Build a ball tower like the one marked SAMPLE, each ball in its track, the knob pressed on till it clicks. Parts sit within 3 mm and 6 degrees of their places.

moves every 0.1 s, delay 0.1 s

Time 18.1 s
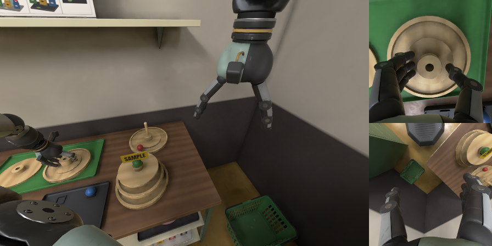C537 R528544315500600499409500541126t500425645i523574647m500574647r477574647e564479245 L348641356497597526599500510065t500542645i523460647m500459647r477460647e372526278

Lt500489500i500510500m500510500r500510500
Lt500488500i500511500m500511500r500511500
Lt500488500i500512500m500504500r500512500
Lt500497500
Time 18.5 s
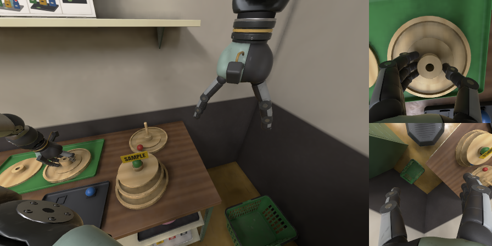C537 R528544315500600499409500541126t500425645i523574647m500574647r477574647e564479245 L348641356497597526599500510046t500532645i523470647m500468647r477470647e372526278

Lt500491497i500502499m500507498r500502499
Lt500482493i500505497m500514496r500504497
Lt500475490i500509496m500517495r500507496
L500496499m500517496
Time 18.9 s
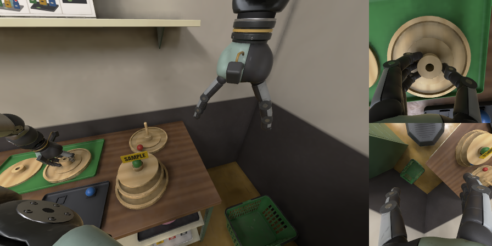C537 R528544315500600499409500541126t500425645i523574647m500574647r477574647e564479245 L348641356498597526599500510044t500529645i523475646m500468647r477477646e372526278

L501487499t500476491i500511497m500520496r500509498e500498497
L503477500i500512497e501493494
L513469505500501500500t500477492m500521495e504489496
L526466511500503500500
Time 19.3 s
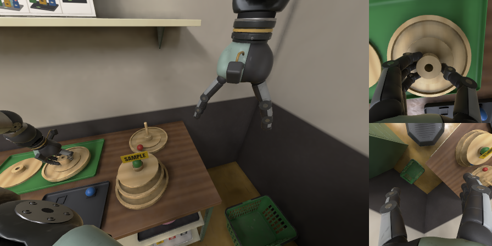C537 R529544315500600499409500541126t500425645i523574647m500574647r477574647e564479245 L349637356497597526599500510043t500527644i523476646m500467647r477478645e373524276

L535468515500503500500
L541472518500503500500
L543475520500504500500
L543478520500504500500
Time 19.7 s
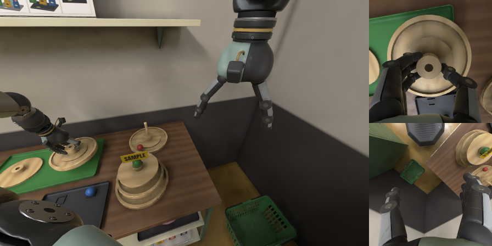C537 R529544315500600499409500541126t500425645i523574647m500574647r477574647e564479245 L363623363498597526600500506043t500527644i523476646m500467647r477478646e375518277

L543479520500503500500
L544479520501503499500
L544479519501503499500
L545479520500504500500e508502523
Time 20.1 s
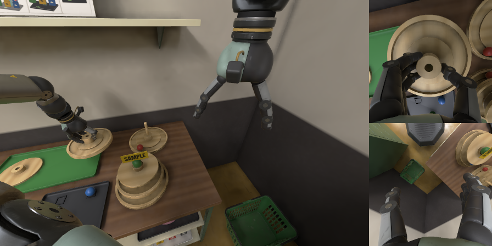C537 R528544315500600499409500541126t500425645i523574647m500574647r477574647e564479245 L382615373500597526600500501043t500527644i523476646m500467647r477478646e378517283

L544480520500504500500e511501525
L543481520500503500500
L544480520501503500500
L545479520501504499500
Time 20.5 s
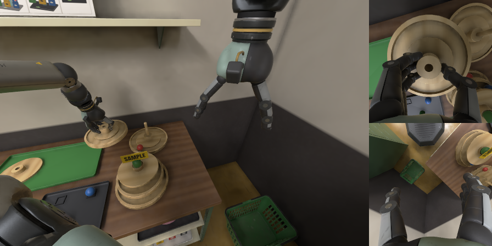C537 R528544315500600499409500541126t500425645i523574647m500574647r477574647e564479245 L401607382500597525600501496043t500527644i523476646m500467647r477478646e383516294

L545480520500504499500
L546481521500503500500
L546484521501503500500
L546486521501504499500
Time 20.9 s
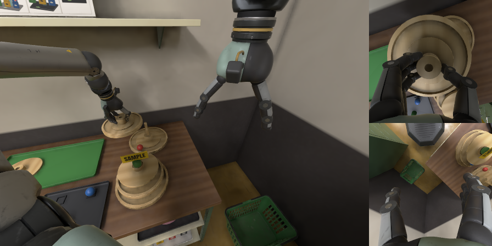C537 R528544314500600499409500541126t500425645i523574647m500574647r477574647e564479245 L420600392502597525600501491043t500527644i523476646m500467647r477478646e395510304

L544494520501504499500
L541502518500503500500
L527509511500502500500
L515513505
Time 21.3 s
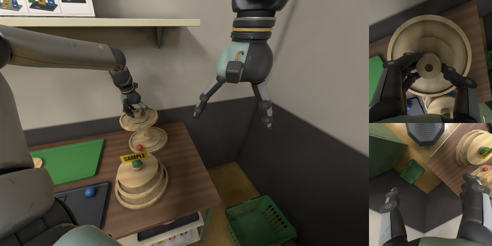C537 R528544314500600499409500541126t500425645i523574647m500574647r477574647e563479245 L439598402503597525599501486043t500527644i523476646m500467647r477478646e410507315

L504508500501501499500r500507499
L500501498
L499497498501500500500
hold
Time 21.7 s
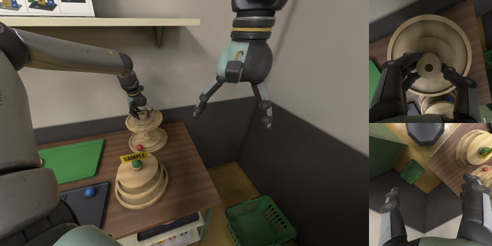C537 R528544314500600499409500541126t500425645i523574647m500574647r477574647e563479244 L443602404504597525599500484043t500527644i523476646m500467647r477478646e412508317

L501498499
L501501499499500502500
L500504499498500503500
L501504498
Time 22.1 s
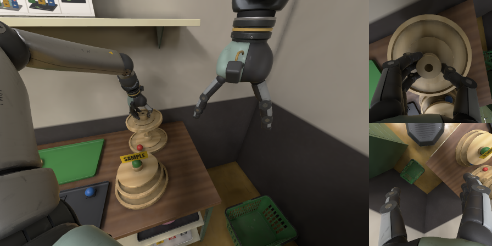C537 R528544314500600499409500541126t500425645i523574647m500574647r477574647e563479245 L443603404503597525599501484043t500527644i523476646m500467647r477478646e413508318

L501504498500500501500
L500504498
L500505498
L500510498
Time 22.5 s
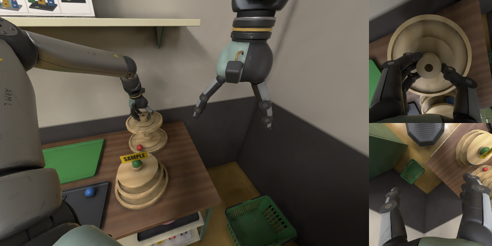C537 R528544314500600499409500541126t500425645i523574647m500574647r477574647e563479245 L443606404501597524599503484043t500527644i523476646m500467647r477478646e415509319

L500516499
L501520499
L501522499
L500523498e499515510
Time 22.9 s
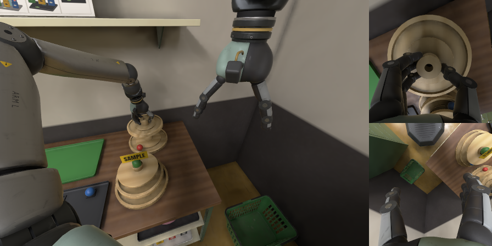C537 R528544314500600499409500541126t500425645i523574647m500574647r477574647e563479245 L443613404501597524599503484043t500527644i523476646m500467647r477478646e414512322

L500522498
L500521499
L501517499
L501512498
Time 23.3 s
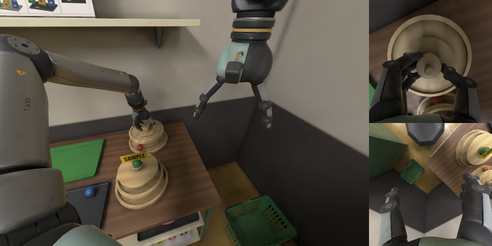C537 R528544314500600499409500541126t500425645i523574647m500574647r477574647e563479245 L443624404501597523599503484043t500527644i523476646m500467647r477478646e414518325

L501507498
L500503499
L500499499
hold
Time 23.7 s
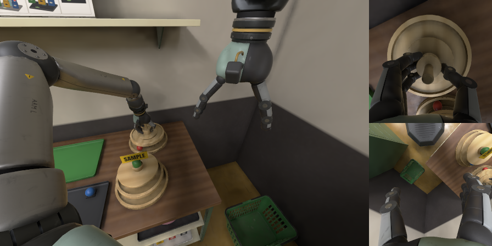C537 R528544314500600499409500541126t500425645i523574647m500574647r477574647e564479245 L443629404501597524599503484043t500527644i523476646m500467647r477478646e414520326

hold
Lt500488497i500506499m500511498r500504499
Lt500499500i500501500m500501500r500501500
Lt500501500i500499500m500499500r500499500
L500496498
L500488498t500500499i500499500m500499500r500498500
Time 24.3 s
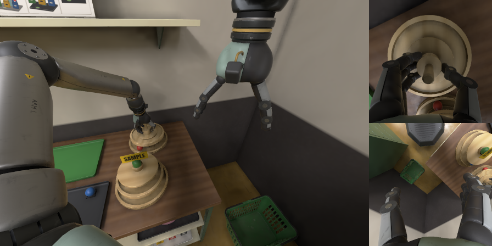C537 R528544314500600499409500541126t500425645i523574647m500574647r477574647e563479245 L443629404501597524599503484046t500530645i523474647m500466647r477477646e414520326

L499479495499499500500t500500499i500499500m500499500
L491477480498496500500t500504500i500495500m500495500r500495500
L482480465497493500500t500508500i500490500m500493499r500488500
L476487456497492499500t500509501i500489500m500493500r500487500e466496474
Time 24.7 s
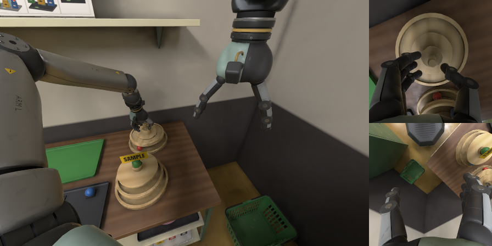C537 R528544314500600499409500541126t500425645i523574647m500574647r477574647e563479245 L440621398500598522599502488051t500532644i523471647m500463647r477473647e411516322

L474492453496492499500m500496500e463501472
L474496452496493500500m500499500
L475498452496492500500t500502500m500501499
L475500451496492500500m500502499
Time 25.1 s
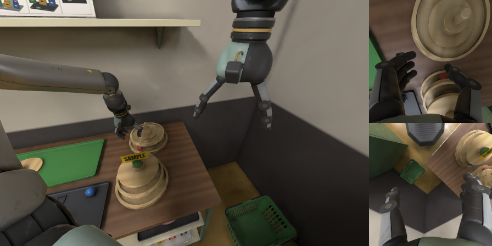C537 R528544315500600499409500541126t500425645i523574647m500574647r477574647e564479245 L429618378499598517600501500063t500539645i523462647m500458647r477463646e395515309

L474500451496492500500t500501500m500503500r500499500
L473500450495492500500
L474501450495492500500e481499464
L474502450496492500500e488490462
